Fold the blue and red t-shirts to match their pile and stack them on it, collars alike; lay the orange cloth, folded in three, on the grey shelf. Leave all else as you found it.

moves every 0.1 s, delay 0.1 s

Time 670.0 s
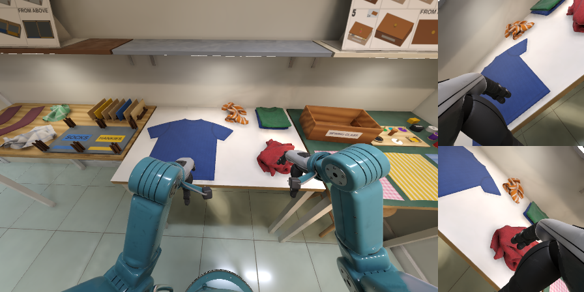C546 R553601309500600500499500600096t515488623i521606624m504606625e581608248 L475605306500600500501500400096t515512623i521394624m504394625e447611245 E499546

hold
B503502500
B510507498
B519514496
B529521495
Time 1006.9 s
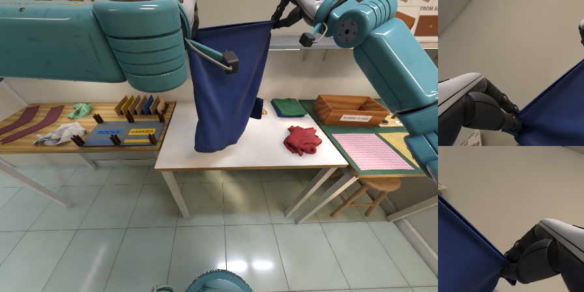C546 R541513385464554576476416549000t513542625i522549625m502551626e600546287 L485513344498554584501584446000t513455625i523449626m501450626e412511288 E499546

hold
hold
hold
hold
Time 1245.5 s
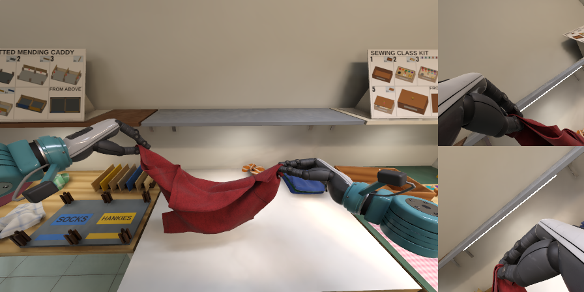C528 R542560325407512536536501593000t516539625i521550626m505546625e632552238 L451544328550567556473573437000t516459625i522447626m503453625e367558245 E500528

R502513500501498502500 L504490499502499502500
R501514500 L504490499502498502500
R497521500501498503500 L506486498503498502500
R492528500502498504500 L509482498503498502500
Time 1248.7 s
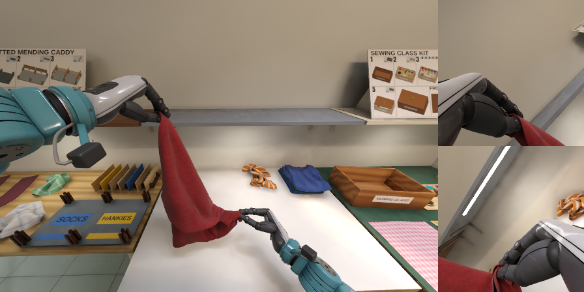C528 R518603323404491525526500597000t516539625i521550626m505546625e600611230 L467524327532564570474577442000t516459625i522447626m503453625e385554276 E500528

hold
hold
hold
hold
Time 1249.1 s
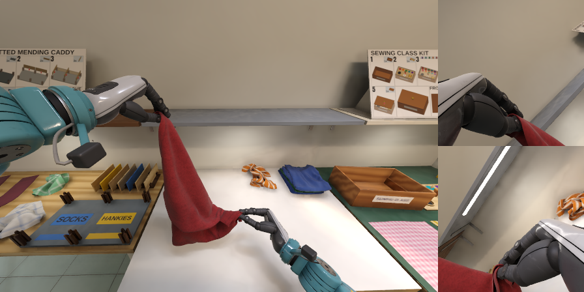C528 R518603323404491525526500597000t516539625i521550626m505546625e600611230 L467524327532564570474577442000t516459625i522447626m503453625e385554276 E500528

hold
hold
hold
hold
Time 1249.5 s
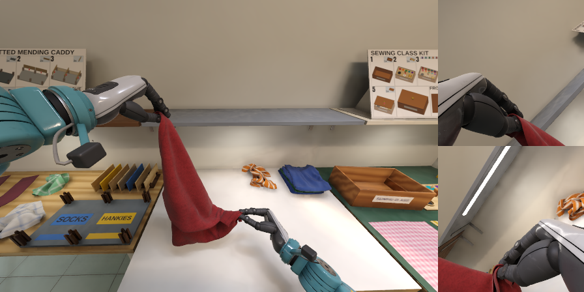C528 R518603323404491525526500597000t516539625i521550626m505546625e600611230 L467524327532564570474577442000t516459625i522447626m503453625e385554276 E500528

hold
hold
hold
hold
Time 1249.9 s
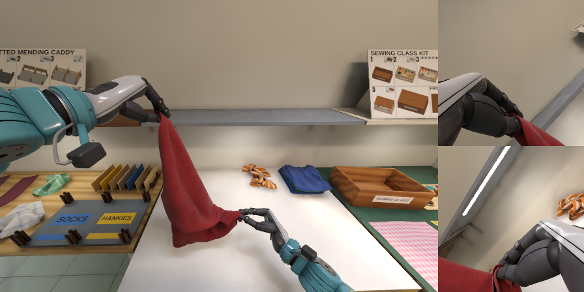C528 R518603323404491525526500597000t516539625i521550626m505546625e600611230 L467524327532564570474577442000t516459625i522447626m503453625e385554276 E500528

hold
hold
hold
hold
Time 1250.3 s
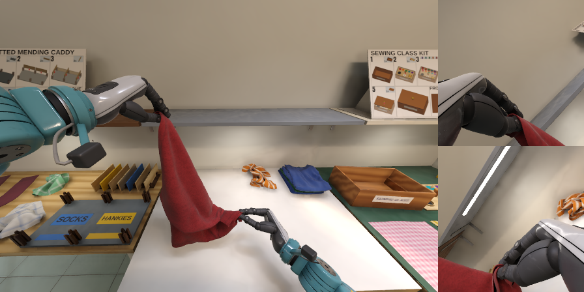C528 R518603323404491525526500597000t516539625i521550626m505546625e600611230 L467524327532564570474577442000t516459625i522447626m503453625e385554276 E500528

Rt503531485i497480490m500492494
Rt501515493i499494497m499503498
R501500500t500493499i500513500m499522502
Rt499481500i500521500m500523501
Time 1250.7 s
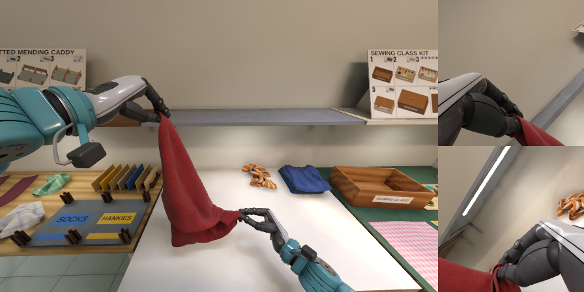C528 R518603323404491525526500597000t515539624i522553626m504551625e600611230 L467524327532564570474577442000t516459625i522447626m503453625e385554276 E500528

Rt500478500i499521499m501520500
Rt500484500m501511499
Rt500494500
Rt500500501i500501500m500503500
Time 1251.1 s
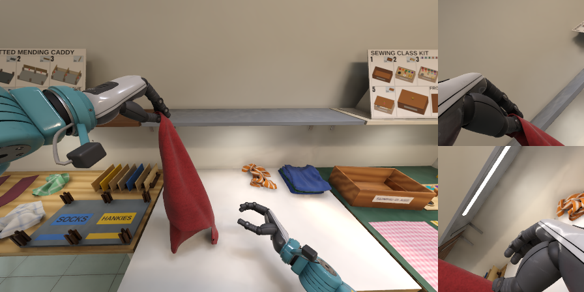C528 R519603323404491525526500597038t515519624i521573625m505572625e600610229 L467524327532564570474577442000t516459625i522447626m503453625e385554276 E500528

Rt500501500
hold
hold
hold
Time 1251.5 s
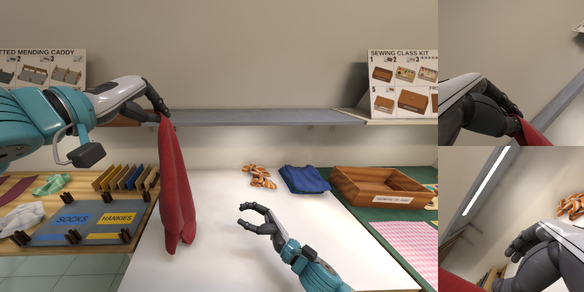C528 R519603323404491525526500597038t515520624i521573625m504573625e600610229 L467524327532564570474577442000t516459625i522447626m503453625e385554276 E500528

R502500500
R503499499
R504499498
R507498498
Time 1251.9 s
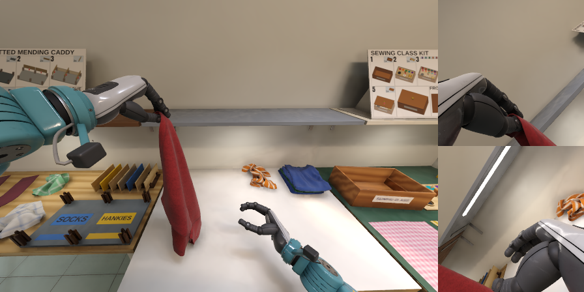C528 R520603323404492525526500597038t515520624i521573625m504573625e601610229 L467524327532564570474577442000t516459625i522447626m503453625e385554276 E500528

R510498498
R511498498
R511497497
R511497497
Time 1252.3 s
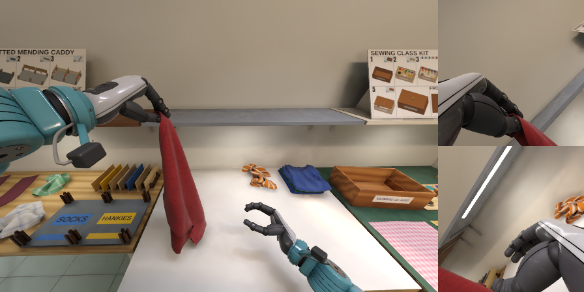C528 R524602322404492525526500597038t515520624i521573625m504573625e604608227 L467524327532564570474577442000t516459625i522447626m503453625e385554276 E500528

R510494497500499500500
R507487496500497500500
R504477495500494500500
R503467495500491500500
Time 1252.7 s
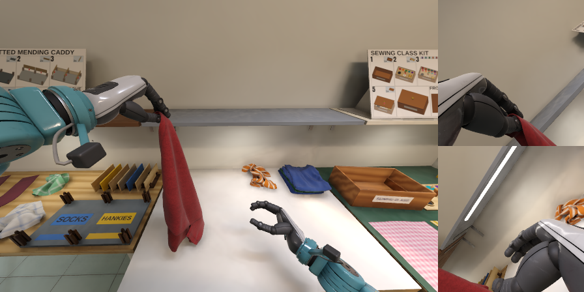C528 R527596320403492521521500598038t515520624i521573625m504573625e610602228 L467524327532564570474577442000t516459625i522447626m503453625e385554276 E500528

R503464494500490500500
R503470495500491500500
R502480496500494500500
hold
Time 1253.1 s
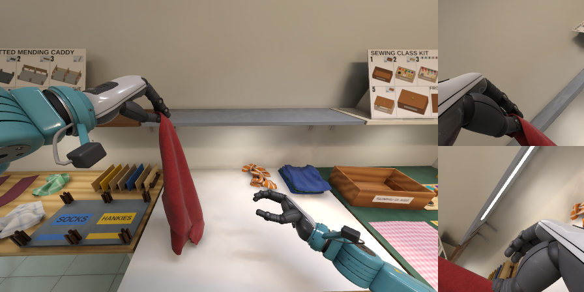C528 R528583318401492509509501600038t515520624i521573625m504573625e620590234 L467524327532564570474577442000t516459625i522447626m503453625e385554276 E500528

R501498500
hold
hold
hold
hold
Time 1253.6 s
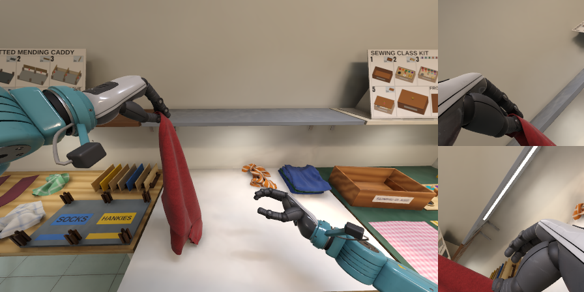C528 R528583317401492509509500600038t515520624i521573625m504573625e620589235 L467524327532564570474577442000t516459625i522447626m503453625e385554276 E500528

hold
hold
hold
hold
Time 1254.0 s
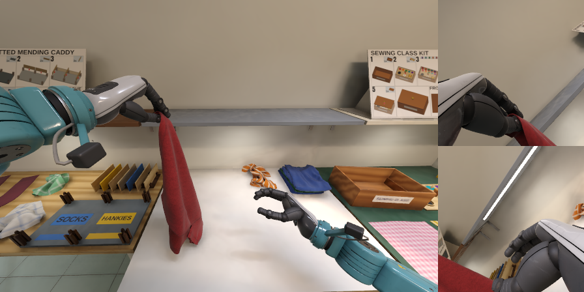C528 R528583318401492509509500600038t515520624i521573625m504573625e620589235 L467524327532564570474577442000t516459625i522447626m503453625e385554276 E500528

hold
hold
hold
hold
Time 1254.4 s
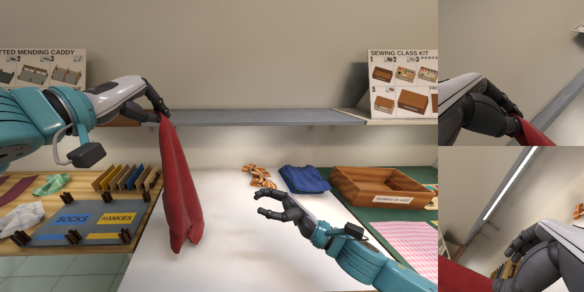C528 R528583317401492509509500600038t515520624i521573625m504573625e620589235 L467524327532564570474577442000t516459625i522447626m503453625e385554276 E500528

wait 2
L501499501500497500500
L502499503499494500500
R500500500 L503498504499491500500
L503498505498489500500
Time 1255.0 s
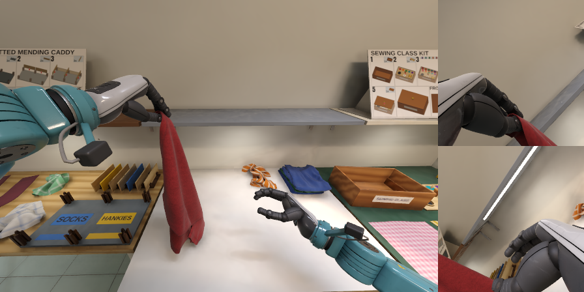C528 R528583318401492509509500600038t515520624i521573625m504573625e620590235 L468524327528565571477576440000t516459625i522447626m503453625e389552279 E500528

L503497505498487500500
L504498506499487500500
L504498506499488500500
L504498506498488500500
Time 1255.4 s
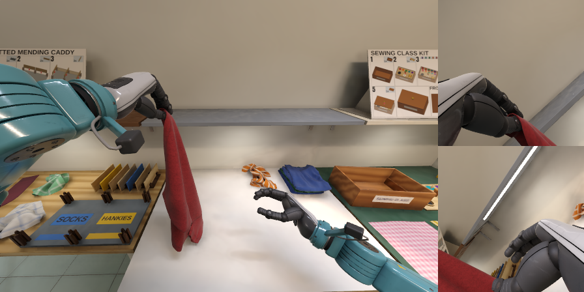C528 R528583317401492509509500600038t515520624i521573625m504573625e620590235 L469523330515566574489575435000t516459625i522447626m503454625e398548286 E500528

L504497506498487499500
L504497506499487499500
L503498506499487500500
L503498506498487500500
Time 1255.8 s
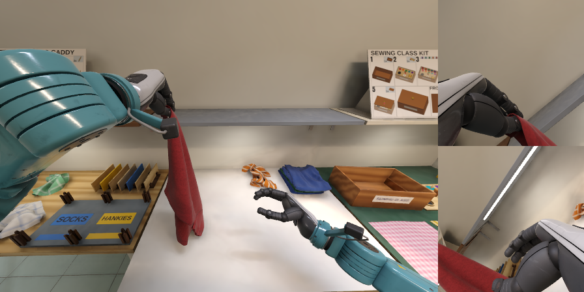C528 R528583317401492509509500600038t515520624i521573625m504573625e620590235 L470522333502568574503574432000t516459625i522447626m503454625e407543291 E500528

L504497506498488500500e518482506
L505498507498488500500e509464498
Re500499501 L505498507499488500500e504449490
L503497506499488499500e506448487
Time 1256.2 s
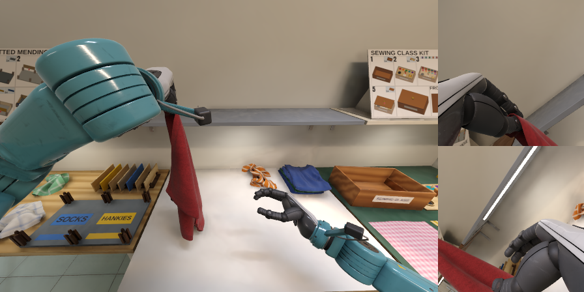C528 R528583318401492509509500600038t515520624i521573625m504573625e620590235 L471521335489570571515572432000t516459625i522447626m503454625e412528291 E500528

L503497507498488499500e511454487
L503497507497488499500e516459487
L503497506498488499500e520465488
L504498506498488499500e522471490
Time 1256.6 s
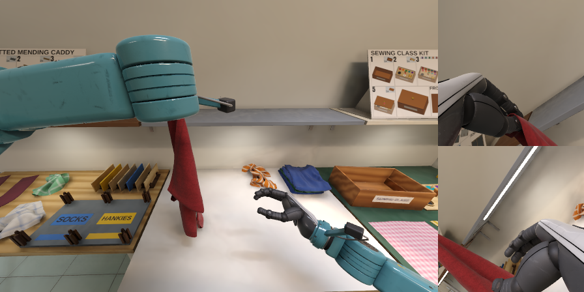C528 R528583317401492509509500600038t515520624i521573625m504573625e620589235 L472520338477572566528570434000t516459625i522447626m503454625e419511285 E500528

L504498507498488500500e523476491
L503497507498488500500e525479491
L503497507498488499500e526483492
L504497507499488499500e527486493
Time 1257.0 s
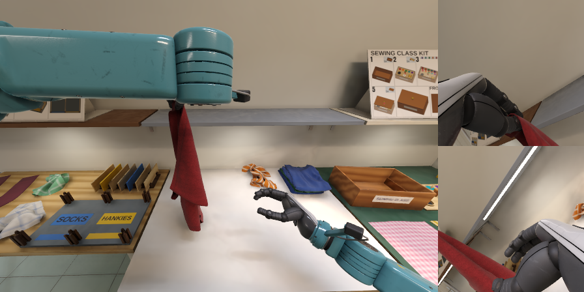C528 R528583317401492509509500600038t515520624i521573625m504573625e620589235 L473519341466574558541568439000t516459625i522447626m504454625e430501281 E500528

L504498507499488500500e528489494
L503498507499488500500e529491494
L503498507498488500500e529494495
L503498507498488499500e530497496
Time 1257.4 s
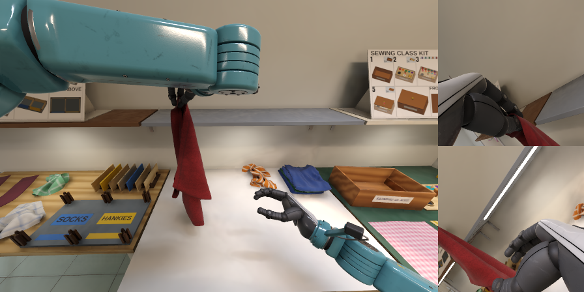C528 R528583317401492509509500600038t515520624i521573625m504573625e620589235 L474518344456575550552566446000t516459625i522447626m504454625e442498279 E500528

L503498507499488499500e531499496
L503497507499488500500e530503497
L503497505499491500500e524504498
L502499503499494500500e517504499
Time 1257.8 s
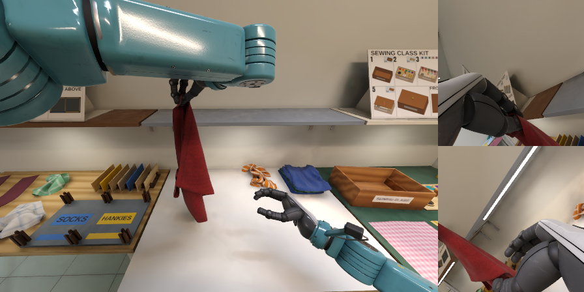C528 R528583317401492509509500600038t515520624i521573625m504573625e620589235 L475518346448576539561564454000t516459625i522447626m504454625e454498277 E500528

L500499502500497500500
L500500501
hold
hold
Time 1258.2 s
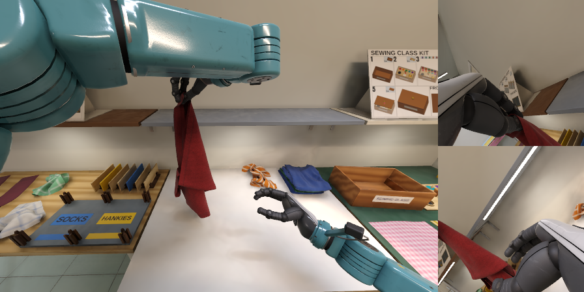C528 R528583317401492509509500600038t515520624i521573625m504573625e620589235 L475517347447577536563564457000t516459625i522447626m504454625e456499277 E500528

hold
hold
hold
hold
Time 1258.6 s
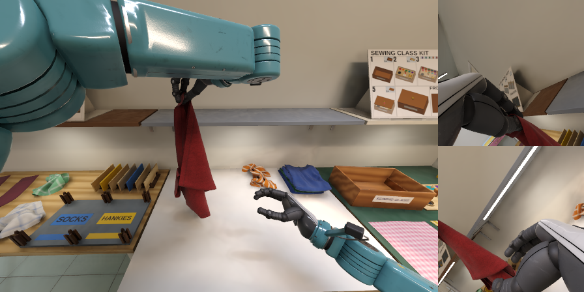C528 R528583317401492509509500600038t515520624i521573625m504573625e620589235 L475517347447577537563564457000t516459625i522447626m504454625e456499277 E500528

hold
hold
hold
hold
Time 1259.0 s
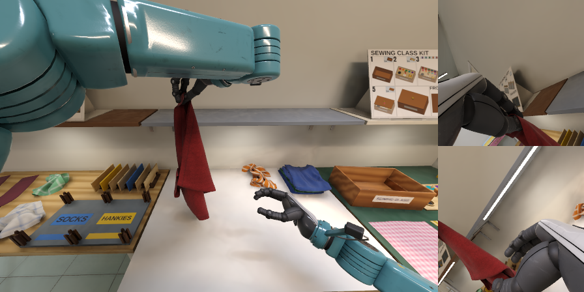C528 R528583317401492509509500600038t515520624i521573625m504573625e620589235 L475517347447577537563564457000t516459625i522447626m504454625e456499277 E500528

hold
hold
hold
hold
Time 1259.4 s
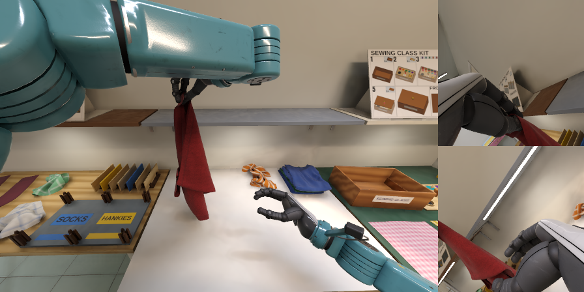C528 R528583317401492509509500600038t515520624i521573625m504573625e620589235 L475517347447577537563564457000t516459625i522447626m504454625e456499277 E500528

hold
hold
hold
hold
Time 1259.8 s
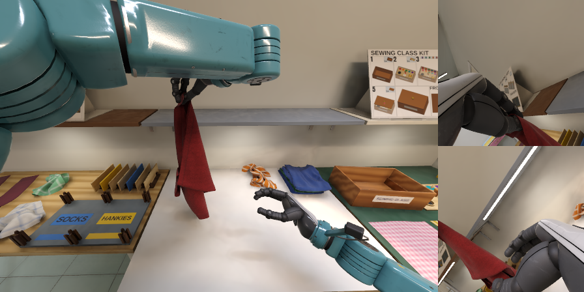C528 R528583317401492509509500600038t515520624i521573625m504573625e620589235 L475517347447577537563564457000t516459625i522447626m504454625e456499277 E500528

hold
hold
hold
hold
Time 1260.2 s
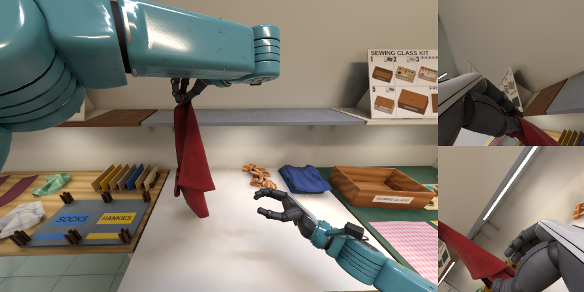C528 R528583317401492509509500600038t515520624i521573625m504573625e620589235 L475517347447577537563564457000t516459625i522447626m504454625e456499277 E500528

hold
hold
hold
hold
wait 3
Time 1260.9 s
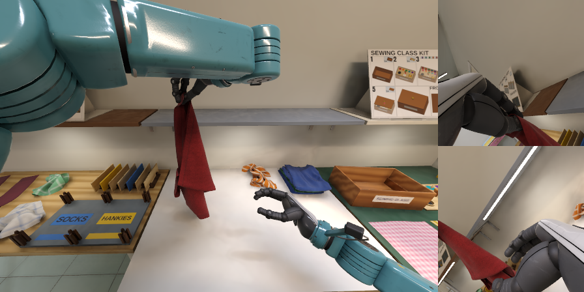C528 R528583317401492509509500600038t515520624i521573625m504573625e620589235 L475517347447577537563564457000t516459625i522447626m504454625e456499277 E500528

hold
hold
hold
hold
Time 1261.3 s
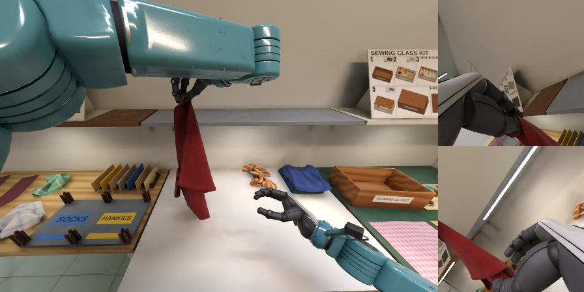C528 R528583317401492509509500600038t515520624i521573625m504573625e620589235 L475517347447577537563564457000t516459625i522447626m504454625e456499277 E500528

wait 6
Re502497502
hold
hold
Re501496502
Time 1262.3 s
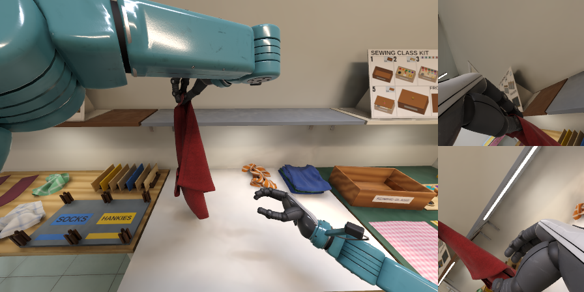C528 R528583317401492509509500600038t515520624i521573625m504573625e621588235 L475517347447577537563564457000t516459625i522447626m504454625e456499277 E500528

hold
R500500500
Re502496503
hold
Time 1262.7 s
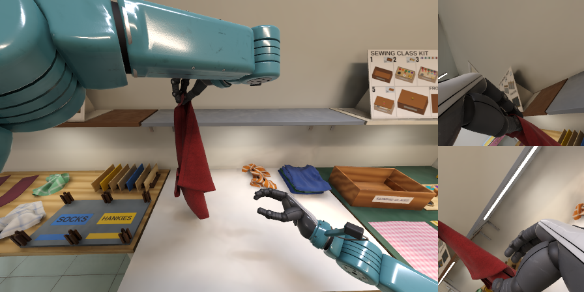C528 R528583317401492509509500600038t515520624i521573625m504573625e621587236 L475518347447577537563564457000t516459625i522447626m504454625e456499277 E500528

Re503493504
hold
Re504490506
hold
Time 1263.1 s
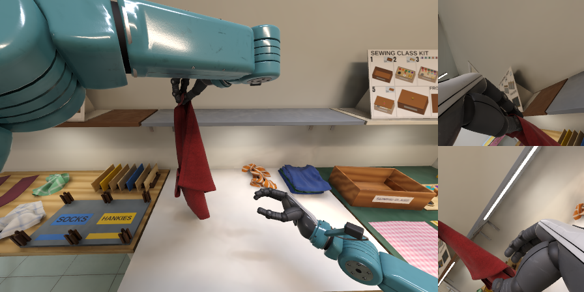C528 R528583317401492509509500600038t515520624i521573625m504573625e623584238 L475517347447577537563564457000t516459625i522447626m504454625e456499277 E500528

Re506484509
Re507480512
Rt500498500i500502500m500502500e506480512
R496498500501502501500t500492500i500508500m500507500e501493507
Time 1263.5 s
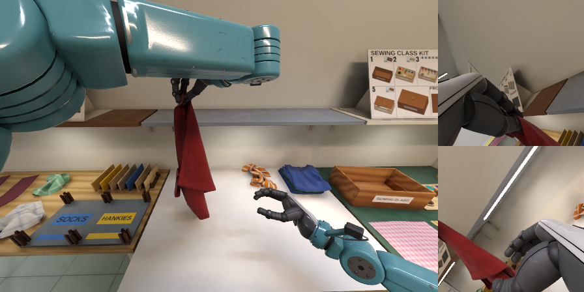C528 R528583317401492509509500600038t515520624i521573625m504574625e625577242 L475517347447577537563564457000t516459625i522447626m504454625e456499277 E500528

R491498499500506500500t500488500i500512500m500512500e496507501
R484499496499511500500e493511505
R479500496499514499500e490510515
R476501499499516498500 L500500500
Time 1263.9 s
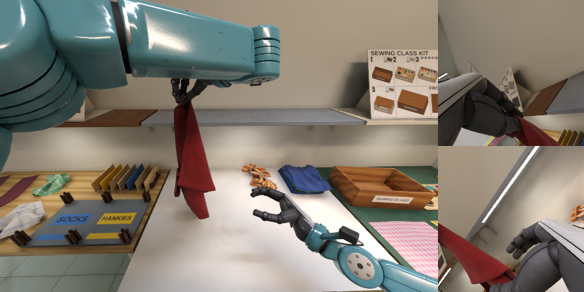C527 R524582317402491520520500598060t515510624i521584625m504585625e623580245 L475518347447577537563564457000t516459625i522447626m504454625e456499277 E500528

R475501500499517498500
R475500499499517498500
R475500499499517498500
R475499500499517498500
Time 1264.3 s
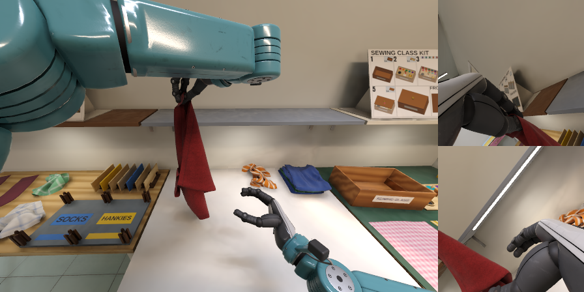C528 R513582318410494544544501590062t515508624i521585625m504586625e610591255 L475517347447577537563564457000t516459625i522447626m504454625e456499277 E500528

R474499501499517499500
R474499502499517499500
R474499502499517499500
R474499501500517499500
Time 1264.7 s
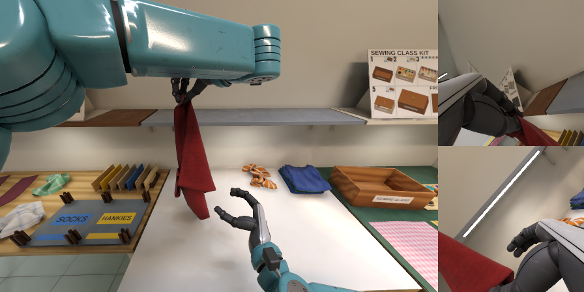C528 R503582319424496565565501576062t515508624i521585625m504586625e587605262 L475517347447577537563564457000t516459625i522447626m504454625e456499277 E500528

R475499501500517499500e441515507
R476499502499517499500e443509506
R476499502499517499500
R476499503499517499500
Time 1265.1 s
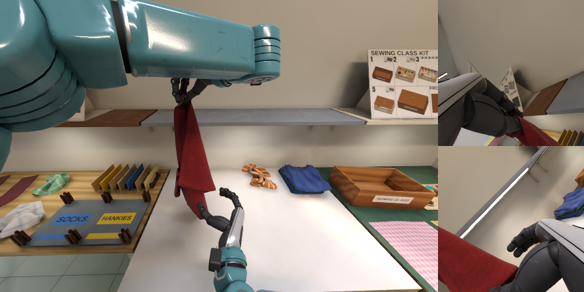C528 R493582321442498582582501558062t515508624i521585625m504586625e562610264 L475517347447577537563564457000t516459625i522447626m504454625e456499277 E500528

R476499504499516499500e447494504
R474499507499516499500e450485510
R473499510499516499500e450479512
R476499516499511499500e461476514
